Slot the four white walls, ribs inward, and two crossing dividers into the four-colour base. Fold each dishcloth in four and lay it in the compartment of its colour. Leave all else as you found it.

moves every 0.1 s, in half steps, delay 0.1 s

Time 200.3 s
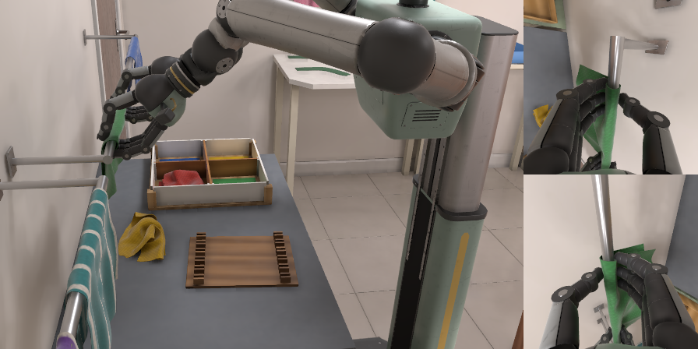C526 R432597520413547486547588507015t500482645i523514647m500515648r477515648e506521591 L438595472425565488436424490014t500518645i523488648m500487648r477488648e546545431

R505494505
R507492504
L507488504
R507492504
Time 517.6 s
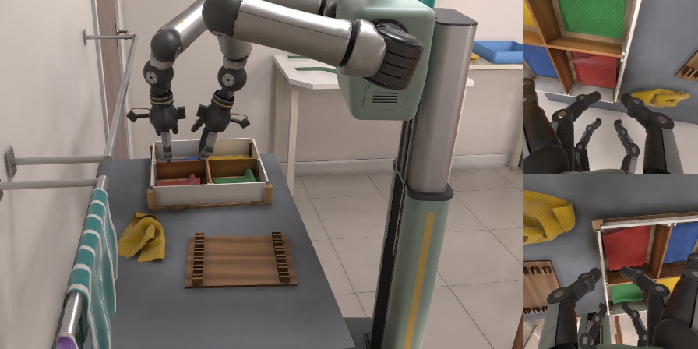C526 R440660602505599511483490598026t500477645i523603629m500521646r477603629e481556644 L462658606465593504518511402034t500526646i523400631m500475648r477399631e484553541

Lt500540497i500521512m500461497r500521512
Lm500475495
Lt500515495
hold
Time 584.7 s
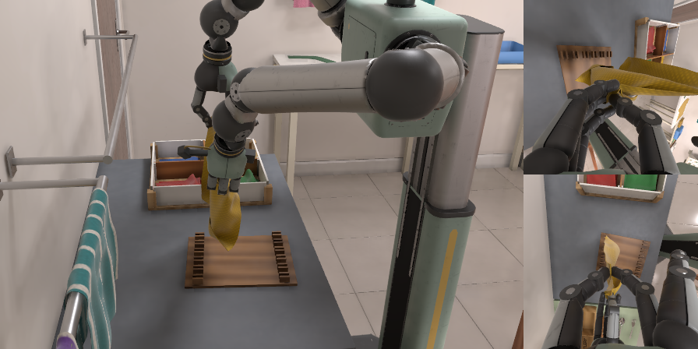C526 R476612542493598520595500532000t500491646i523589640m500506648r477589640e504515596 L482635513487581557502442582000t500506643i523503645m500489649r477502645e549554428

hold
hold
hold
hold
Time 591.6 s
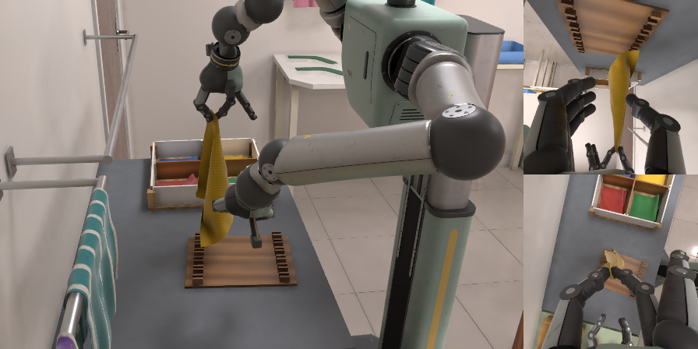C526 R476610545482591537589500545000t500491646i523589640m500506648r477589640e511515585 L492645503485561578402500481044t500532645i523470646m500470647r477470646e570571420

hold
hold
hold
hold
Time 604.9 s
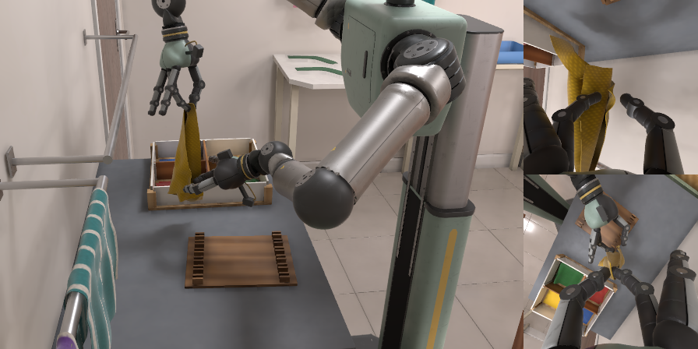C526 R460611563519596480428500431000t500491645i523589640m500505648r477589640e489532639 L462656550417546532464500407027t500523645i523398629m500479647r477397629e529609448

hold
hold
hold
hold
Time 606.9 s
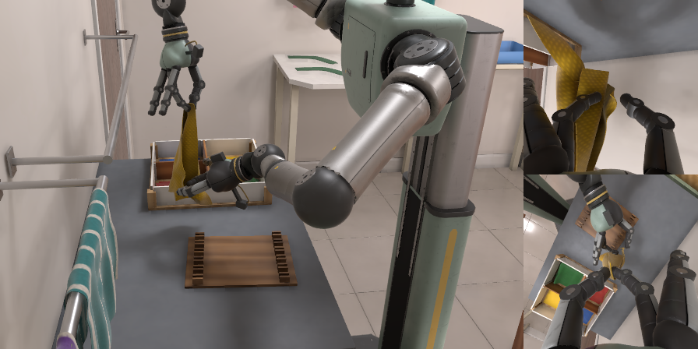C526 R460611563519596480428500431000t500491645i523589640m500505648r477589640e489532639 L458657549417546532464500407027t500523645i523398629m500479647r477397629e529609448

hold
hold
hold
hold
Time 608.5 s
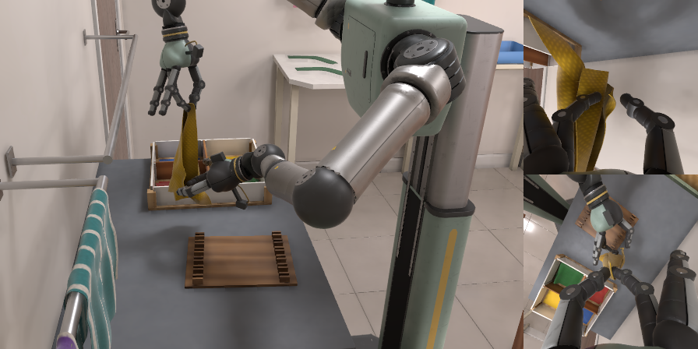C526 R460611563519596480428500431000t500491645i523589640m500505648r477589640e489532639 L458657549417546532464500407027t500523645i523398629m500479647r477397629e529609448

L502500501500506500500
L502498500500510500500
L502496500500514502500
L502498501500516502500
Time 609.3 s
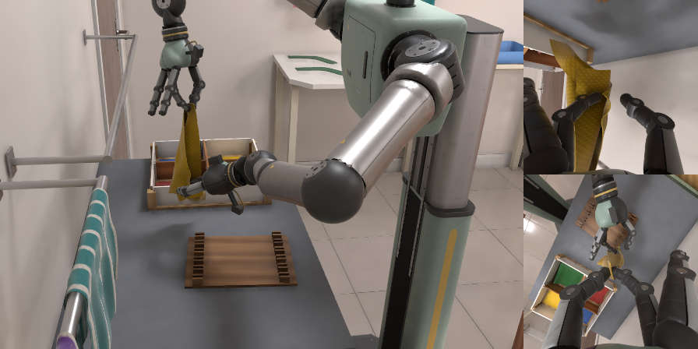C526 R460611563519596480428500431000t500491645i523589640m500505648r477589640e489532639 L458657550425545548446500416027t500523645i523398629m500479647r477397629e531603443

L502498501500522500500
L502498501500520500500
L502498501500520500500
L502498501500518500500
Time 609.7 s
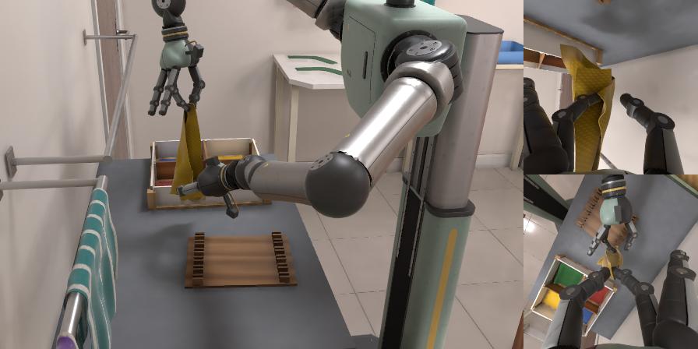C526 R460610563519596480428500431000t500491645i523589640m500505648r477589640e489532639 L459657550434545560433499426027t500523645i523398629m500479647r477397629e532598440

L502498501500516500500
L502498501500512500500
L502500500500508500500
hold
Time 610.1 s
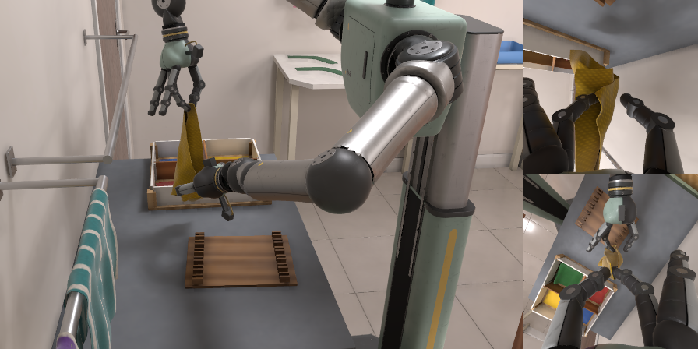C526 R460611563519596480428500431000t500491645i523589640m500505648r477589640e489532639 L459657550441545566425500433027t500523645i523398629m500479647r477397629e533596439

hold
hold
hold
Lt500498500m500502500
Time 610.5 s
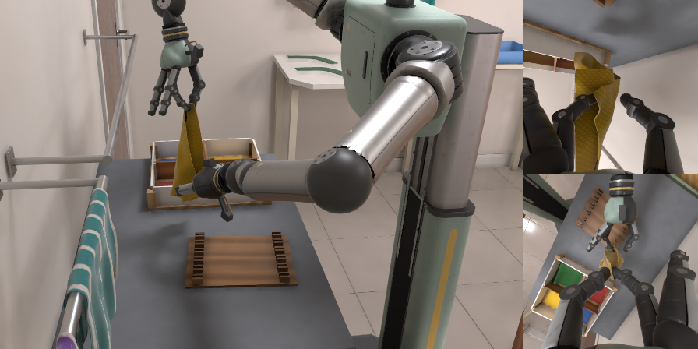C526 R460611563519596480428500431000t500491645i523589640m500505648r477589640e489532639 L459657550441545567425500434027t500523645i523398629m500479647r477397629e533596438

Lt500496500m500505500
Lt500496500
Lt500496500m500505500
Lt500496500m500505500
Lt500496500m500505500
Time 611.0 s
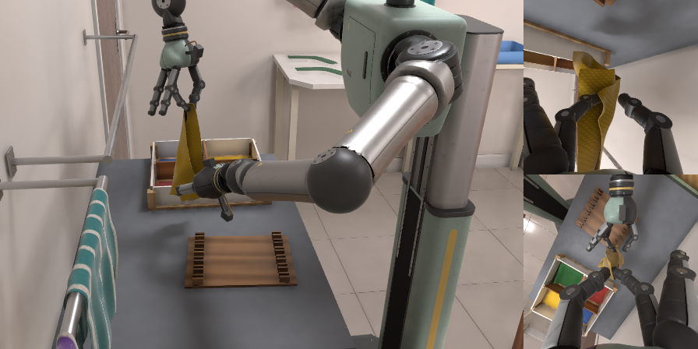C526 R460611563519596480428500431000t500491645i523589640m500505648r477589640e489532639 L459657550441545567425500434019t500520645i523398629m500483647r477397629e533596438

Lt500496500m500505500
Lt500496500m500505500
Lt500496500m500505500
Lt500496500m500505500
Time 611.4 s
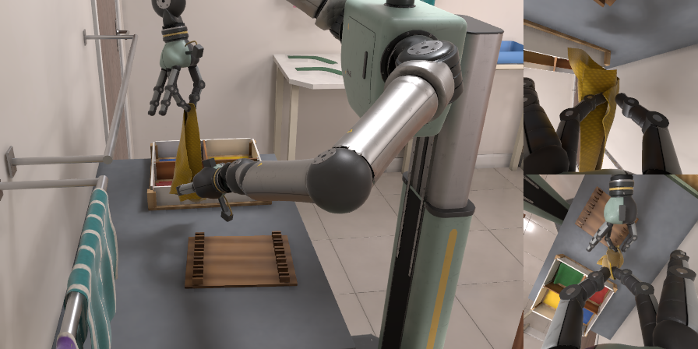C526 R460611563519596480428500431000t500491645i523589640m500505648r477589640e489532639 L459657550441545567425500434010t500516645i523398629m500488647r477397629e533596438

Lt500496500m500505500
Lt500496500m500505500
Lt500496500m500505500
Lt500495500m500506499
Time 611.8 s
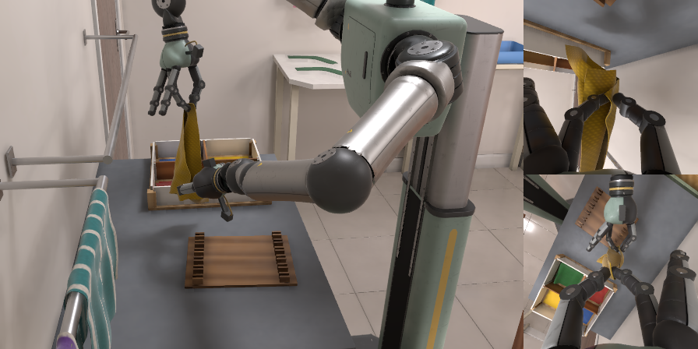C526 R460611563519596480428500431000t500491645i523589640m500505648r477589640e489532639 L459657550441545567425500434001t500512645i523398629m500493647r477397629e533596438

Lt500494500m500507499
Lt500495498m500507497
Lt500491496i500503503m500513494r500502502
Lt500488494i500506505m500519491r500506505
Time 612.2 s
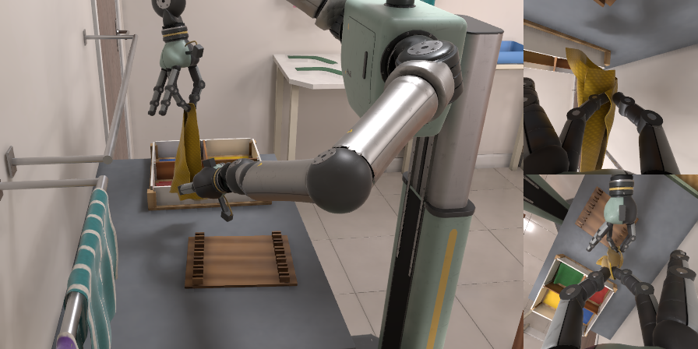C526 R460611563519596480428500431000t500491645i523589640m500505648r477589640e489532639 L459657550441545567425500434001t500512647i523398629m500493649r477397629e533596438

Lt500487494r500507506
Li500506505r500507505
Li500506505r500506505
Li500507505r500507505
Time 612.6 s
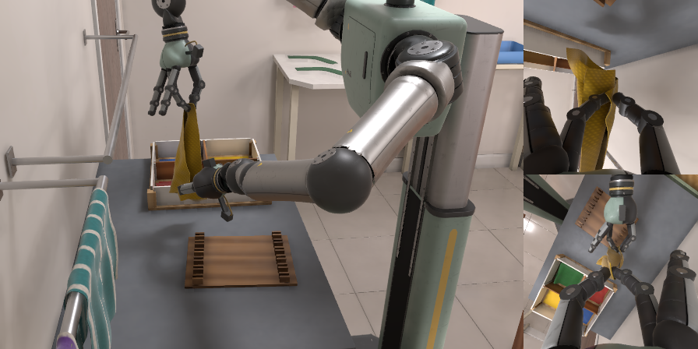C526 R460611563519596480428500431000t500491645i523589640m500505648r477589640e489532639 L459657550441545567425500434000t500512646i523403634m500494648r477404635e533596438

Li500506504r500507504
L500498502i500504503
Li500505503r500505503
Lr500507504
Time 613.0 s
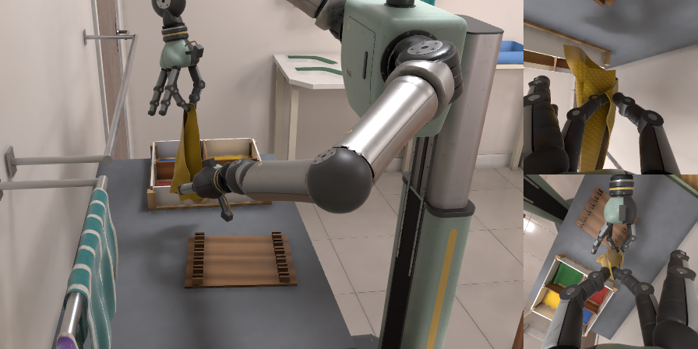C526 R460611563519596480428500431000t500491645i523589640m500505648r477589640e489532639 L459657550441545567425500434000t500512646i523410639m500494648r477413640e533596438

Li500502501r500507504
Li500502501r500504502
Li500502501r500502501
Li500503501r500502501
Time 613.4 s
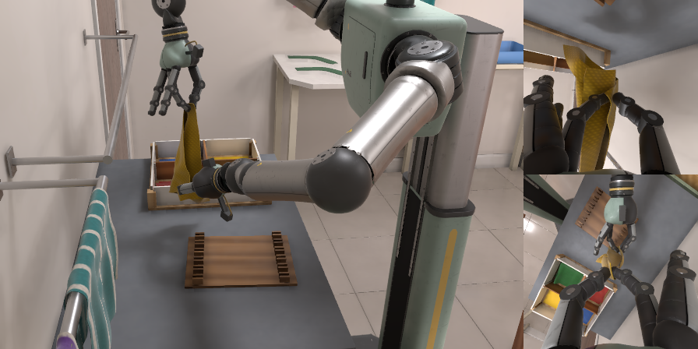C526 R460611563519596480428500431000t500491645i523589640m500505648r477589640e489532639 L459657550441545567425500434000t500512646i523414642m500494648r477419644e533596439

Li500503501
Li500503501
Li500504502
Li500504502
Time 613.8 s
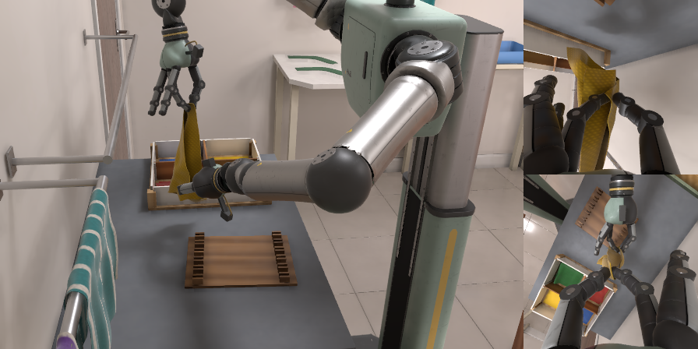C526 R460611563519596480428500431000t500491645i523589640m500505648r477589640e489532639 L459657550441545567425500434000t500512646i523418643m500494648r477421645e533596439

hold
hold
hold
hold
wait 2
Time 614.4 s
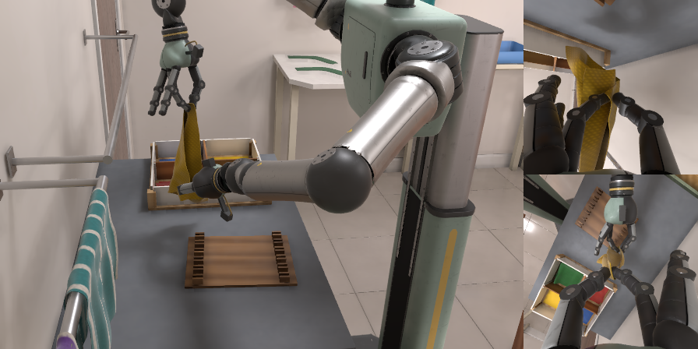C526 R460611563519596480428500431000t500491645i523589640m500505648r477589640e489532639 L459657550441545567425500434000t500512646i523422645m500494648r477421645e533596439

hold
hold
hold
hold
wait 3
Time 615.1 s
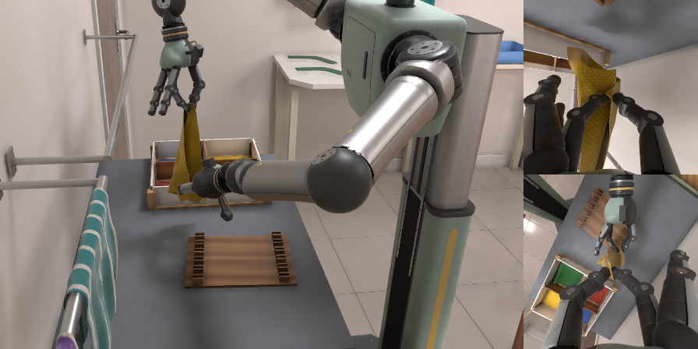C526 R460611563519596480428500431000t500491645i523589640m500505648r477589640e489532639 L459657550441545567425500434000t500512646i523422645m500494648r477421645e533596439

hold
hold
hold
hold
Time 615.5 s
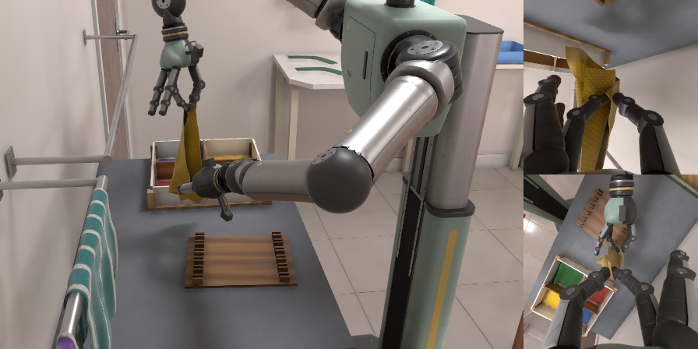C526 R460611563519596480428500431000t500491645i523589640m500505648r477589640e489532639 L459657550441545567425500434000t500512646i523422645m500494648r477421645e533596439

hold
hold
hold
hold
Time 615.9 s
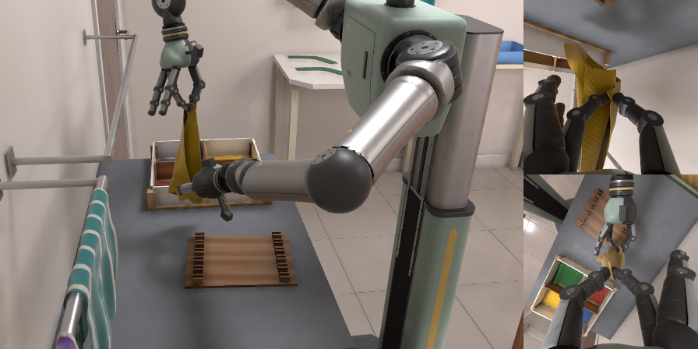C526 R460611563519596480428500431000t500491645i523589640m500505648r477589640e489532639 L459657550441545567425500434000t500512646i523422645m500494648r477421645e533596439

hold
hold
hold
hold
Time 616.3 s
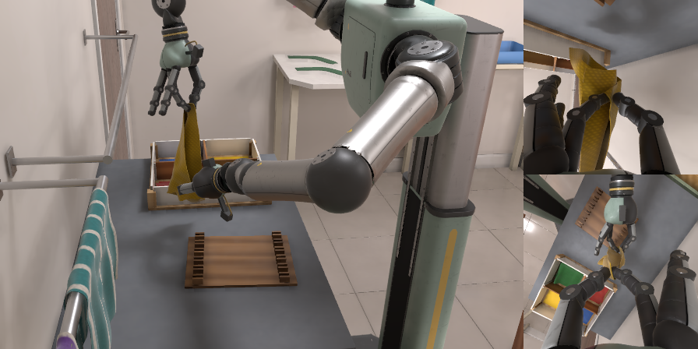C526 R460611563519596480428500431000t500491645i523589640m500505648r477589640e489532639 L459657550441545567425500434000t500512646i523422645m500494648r477421645e533596439

hold
hold
hold
hold
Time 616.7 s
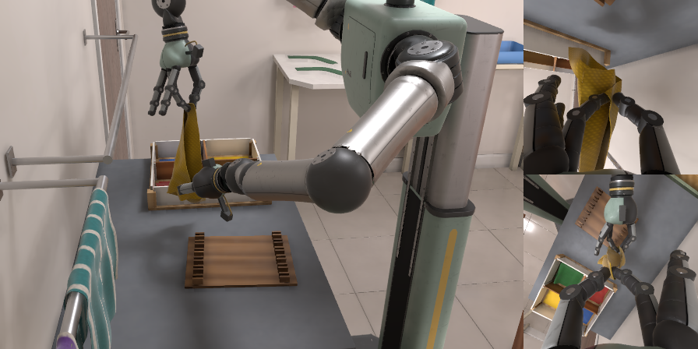C526 R460611563519596480428500431000t500491645i523589640m500505648r477589640e489532639 L459657550441545567425500434000t500512646i523422645m500494648r477421645e533596439

hold
hold
R504498501500496500500 L501496498500502498500
R504498501500490502500 L503494495498504499500
R502498501500484502500e503488485 L502490491495504497500
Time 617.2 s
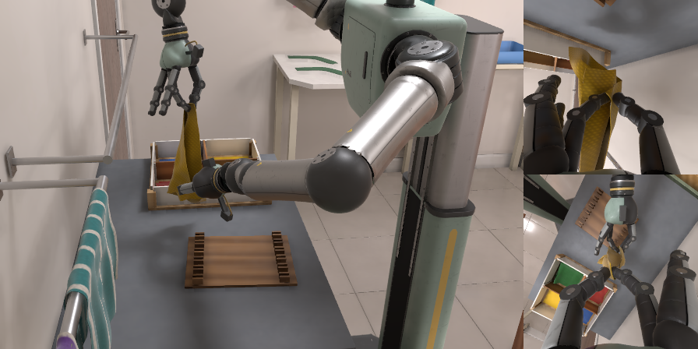C526 R460610563520596481429500430000t500491645i523589640m500505648r477589640e489532639 L459657550442546567424500434000t500512646i523422645m500494648r477421645e533595438

R502498501500480502500 L504488489495506495500
R504498501501476504500 L505486486493508496500
R505500503503472503500 L504484483493510496500
R505498503503470503500 L504482483492510494500
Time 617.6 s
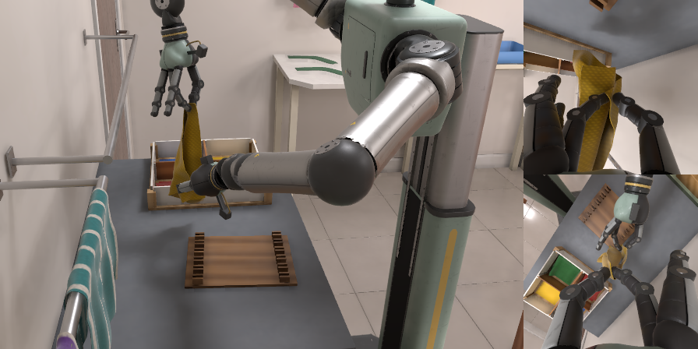C526 R460610563521597484440499420000t500491645i523589640m500505648r477589640e490529636 L459655547446550568422500438000t500512646i523422645m500494648r477421645e533591437

R504498501501472504500 L504482481492508494500
R504498501501470504500 L506482480490510494500
R505498503503468503500 L506482480490512494500
R505498503503470503500 L504480481490510494500
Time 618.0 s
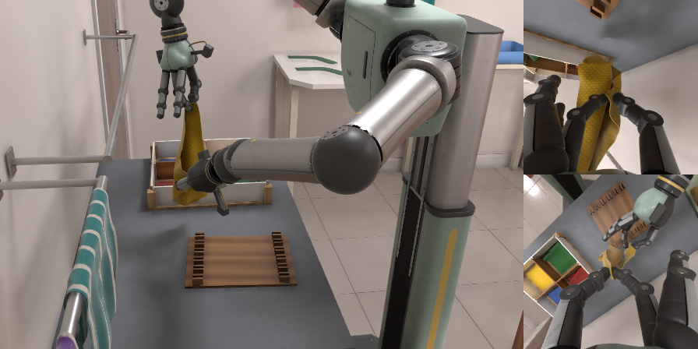C526 R461610563521597489457499410000t500491645i523589640m500505648r477589640e491527631 L460652543452555568418500443000t500512646i523422645m500494648r477421645e534585435

R504498501501470504500 L506482480490510494500
R504500501501470504500e509486475 L506482482488510495500
R506502501499470506500 L504482483488508495500e494470501
R506502501499470506500e504496491 L504482483490508494500e494470501
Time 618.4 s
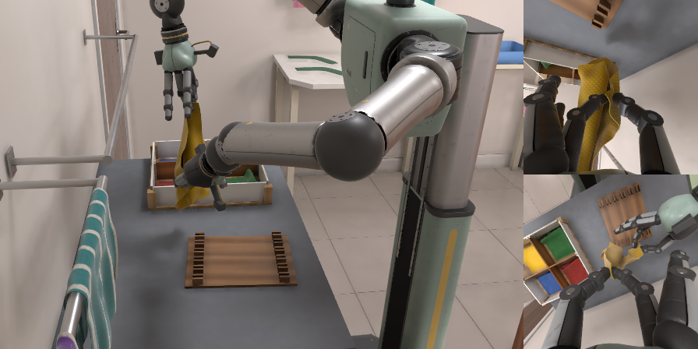C526 R461610563520598495479500402000t500491645i523589640m500505648r477589640e492523626 L461649539460562567414500450000t500512646i523422645m500494648r477421645e535579434

R504500501499470504500e508490480 L506484484491508496500e495474503
R504502499501470504500 L504484483491508496500
R506500499501470504500 L506482480488508495500
R506500499499470504500 L506482480488508495500
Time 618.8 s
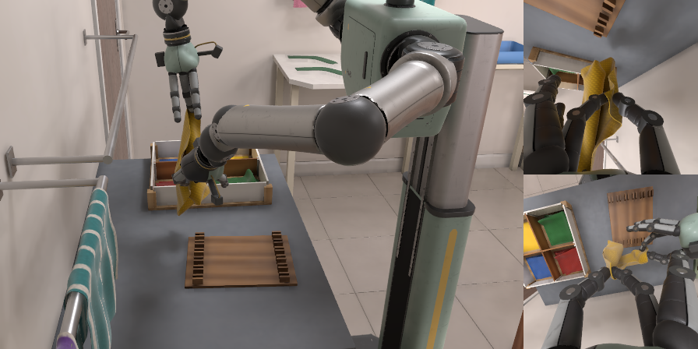C526 R461611563517599500505499400000t500491645i523589640m500505648r477589640e495521623 L462645534468569565410500456000t500512646i523422645m500494648r477421645e534573434

R506502501499470504500 L506482482489510496500
R507502503499470506500 L506482482489510496500
R504500501499470506500 L506482482488508495500
R506502501499470504500 L506482482488508495500
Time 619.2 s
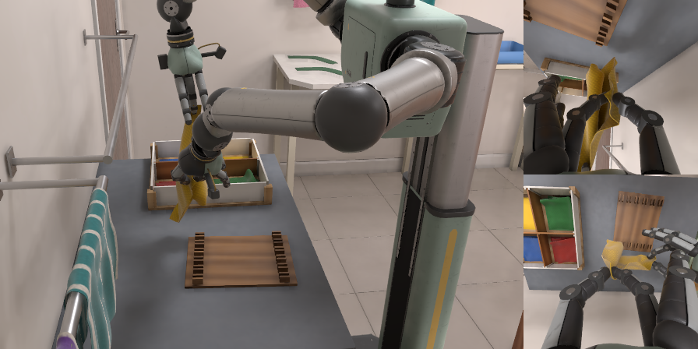C526 R462612562514599503525499403000t500491645i523589640m500505648r477589640e496519621 L463642530473575561408499461000t500511646i523422645m500494648r477421645e534568434

R506504499499470504500 L504482483488510495500
R504504499497470505500 L504484483487508497500
R504506501497470505500 L505484485487508497500
R506510501497472505500 L507486486487508497500
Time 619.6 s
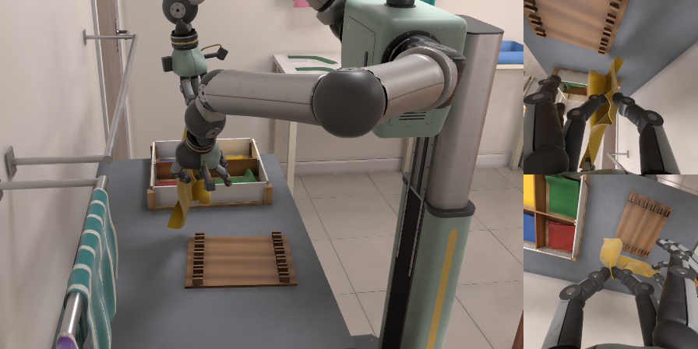C526 R463613561509599505550500413000t500491645i523589640m500505648r477589640e497517620 L464638524481581555405500468000t500511646i523422645m500494648r477421645e533563435

R506512501495472503500e502496500 L505486486487508497500
R506514501495470503500 L505486486486508495500
R506514499495470505500 L505486486486508495500
R504514499495470505500 L505488488487508497500
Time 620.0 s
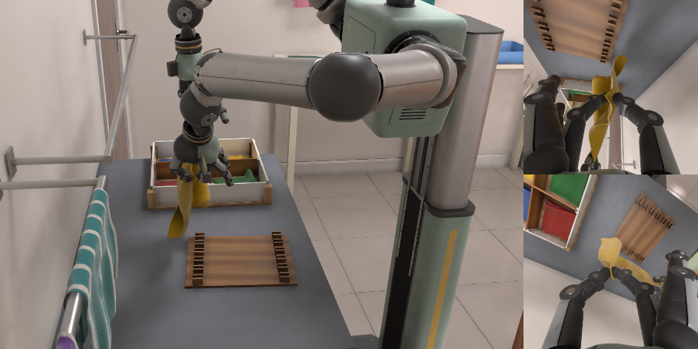C526 R463615561506600503568499427000t500491645i523589640m500505648r477589640e498516621 L465635521487587548404500474000t500511646i523422645m500494649r477421645e531558438

R506512499497470503500 L505488488485506497500t500488495
R506512501497472503500 L505486486485506497500
R506514501495470505500 L505486486487508497500
R504514501495470505500 L505488488487508497500
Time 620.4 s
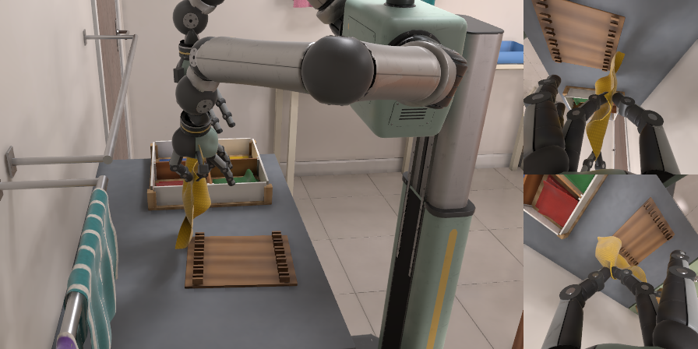C526 R464619560502600501583499444000t500491645i523589640m500505648r477589640e498516622 L466633517491591539402500479000t500511646i523422645m500493649r477421645e529553441

R506514499495470503500 L505490488487506497500
R506516499495470503500 L504492489487506499500
R506520499495470503500 L504494491485508497500
R506522501494472501500e496506501 L504498493483508498500
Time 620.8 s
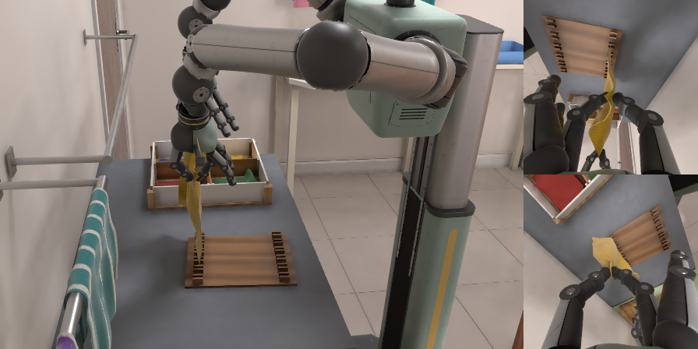C526 R465622559499600498593500464000t500491645i523589640m500505648r477589640e498516624 L467631514495595531401500484000t500511646i523422645m500493649r477421645e527549444

R504524501494472501500e492508502 L503500493483508498500
R506524501494470501500e484520510 L503502493483508498500
R506524499492470502500e477530516 L501502494485508499500
R504520499494474501500e482524512 L501502494487506499500
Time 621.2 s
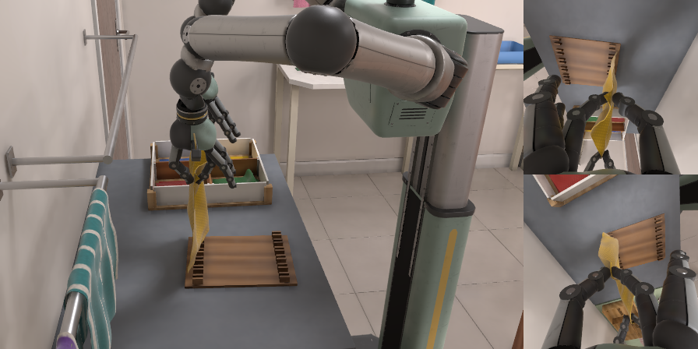C526 R466628559500600494599499486000t500491645i523589640m500505648r477589640e496519625 L468631512498598520400500490000t500511646i523422645m500493649r477421645e523545449

R504518501496480501500 L501500496490506500500
R506514501496486501500 L503500497492504500500
R506508499496490501500 L503500497494502499500
R502502501498494500500
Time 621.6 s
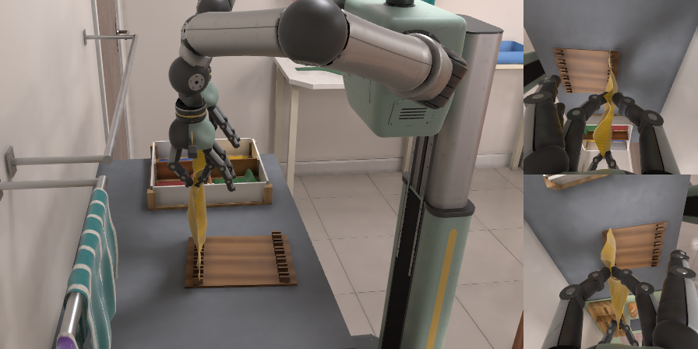C526 R466632558501600490600500501000t500491645i523589640m500505648r477589640e493522627 L467632510499599513400500494000t500511646i523422645m500493649r477421645e520543453

L502498501
R502498501
hold
hold
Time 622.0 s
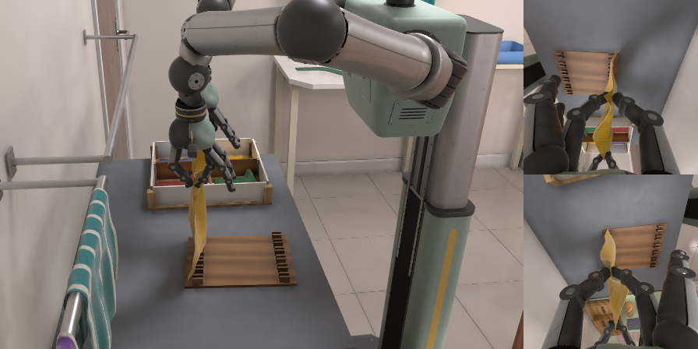C526 R466633558501599489600500505000t500491645i523589640m500505648r477589640e493522628 L467632510500599511400500495000t500511646i523422645m500493649r477421645e520542453

hold
hold
hold
hold
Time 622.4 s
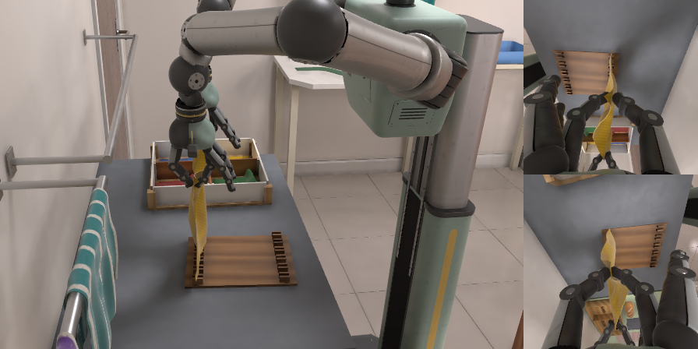C526 R466633558501599489600500505000t500491645i523589640m500505648r477589640e493522628 L467632510500599511400500495000t500511646i523422645m500493649r477421645e520542453

hold
hold
hold
hold
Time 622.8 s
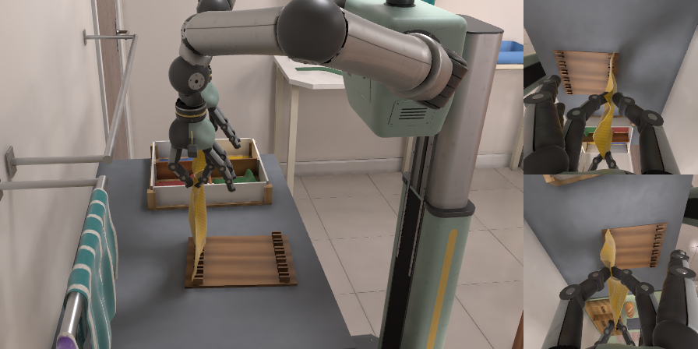C526 R466633558501599489600500505000t500491645i523589640m500505648r477589640e493522628 L467632510500599511400500495000t500511646i523422645m500493649r477421645e520542453

hold
hold
hold
hold
